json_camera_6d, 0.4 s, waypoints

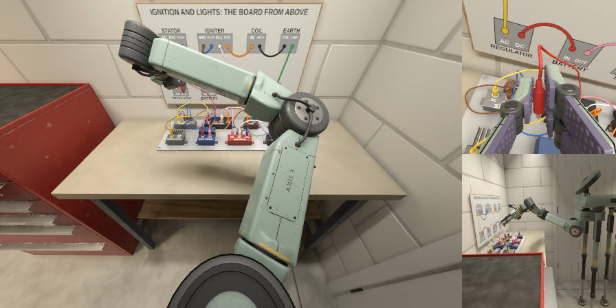R -186 -261 564, 1 -17 99, 97 -24 -5, 10. Base. Head 0 43. Camera 439, 0 -73 -68
{"arm": {"position": [-0.186, -0.261, 0.564], "rotation": [-0.247, -0.956, -0.160, 0.969, -0.242, -0.048], "gripper": 0.010}, "base": [0.000, 0.000, 0.000], "head": [0.001, 0.750]}

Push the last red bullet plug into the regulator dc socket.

{"arm": {"position": [-0.227, -0.203, 0.602], "rotation": [-0.071, -0.930, -0.361, 0.997, -0.065, -0.029], "gripper": 0.000}, "base": [0.000, 0.000, 0.000], "head": [0.001, 0.750]}
